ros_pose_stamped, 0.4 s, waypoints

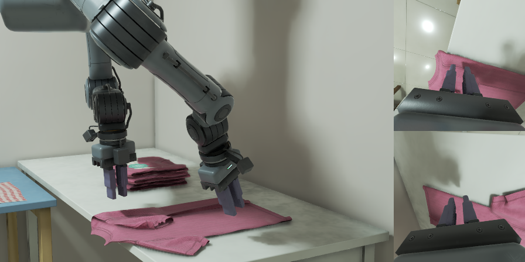R 403 -142 76, 28 32 -91, -60 -68 -42, 20. L 127 -2 71, 4 6 -100, 78 62 7, 20. Base. Camera 346 -1449 437, -2 99 -15, 100 2 0
right_pose: {position: {x: 0.4029, y: -0.1418, z: 0.0762}, orientation: {x: -0.914, y: 0.344, z: -0.076, w: 0.203}}
right_gripper: {position: 0.0198}
left_pose: {position: {x: 0.1271, y: -0.0025, z: 0.0712}, orientation: {x: 0.434, y: 0.900, z: 0.035, w: 0.008}}
left_gripper: {position: 0.0197}
base: {forward: 0.0000, left: 0.0000, turn_left: 0.000}

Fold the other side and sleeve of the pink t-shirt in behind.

right_pose: {position: {x: 0.4040, y: -0.1414, z: 0.0765}, orientation: {x: -0.914, y: 0.344, z: -0.076, w: 0.203}}
left_pose: {position: {x: 0.1281, y: -0.0022, z: 0.0714}, orientation: {x: 0.434, y: 0.900, z: 0.035, w: 0.007}}
base: {forward: 0.0005, left: 0.0474, turn_left: -0.174}
